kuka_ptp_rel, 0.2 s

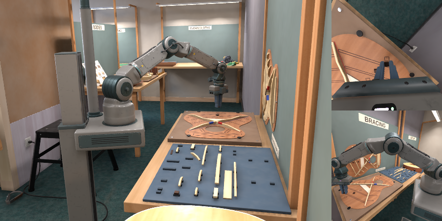R joints -43 59 -27 63 27 64 79, 629 331 69, -1 1 -100, 90 45 -1, 13. Torso joints 564. Base. Camera 134 -1399 482, 10 97 -24, 99 -11 -3

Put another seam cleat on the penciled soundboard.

PTP_REL {A1 -0.36, A2 0.22, A3 -0.44, A4 0.35, A5 0.41, A6 -0.55, A7 -0.19}
GRIP(9.1)
